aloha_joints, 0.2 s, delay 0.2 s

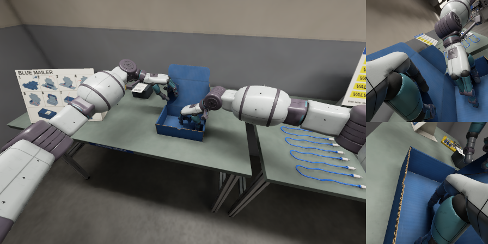R joints 99 40 -91 96 76 -43 1, 745 -36 23, 1 0 -100, 55 84 1, 53, tips 21 7 153, 21 108 155, 9 54 93. L joints 86 30 -53 64 118 -69 -70, 855 64 150, 3 -47 -88, -4 88 -47, 18, tips 22 -32 153, 23 -85 154, 9 -55 93. Torso joints 471. Base. Camera 199 -2 586, 72 0 -70, 0 -100 0
[1.509, 0.523, -0.927, 1.123, 2.061, -1.204, -1.226, 0.15, 0.022, -0.032, 0.153, 0.023, -0.085, 0.154, 0.009, -0.055, 0.093, 1.720, 0.699, -1.586, 1.682, 1.333, -0.759, 0.016, 0.45, 0.021, 0.007, 0.153, 0.021, 0.108, 0.155, 0.009, 0.054, 0.093, 0.471, 0.000, 0.000, 0.000]

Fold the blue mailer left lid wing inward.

[1.503, 0.625, -0.978, 1.310, 2.028, -1.154, -1.112, 0.15, 0.022, -0.032, 0.153, 0.023, -0.084, 0.155, 0.008, -0.055, 0.092, 1.721, 0.680, -1.599, 1.659, 1.340, -0.782, 0.006, 0.31, 0.022, 0.020, 0.153, 0.022, 0.096, 0.155, 0.009, 0.053, 0.089, 0.470, 0.000, 0.000, 0.000]
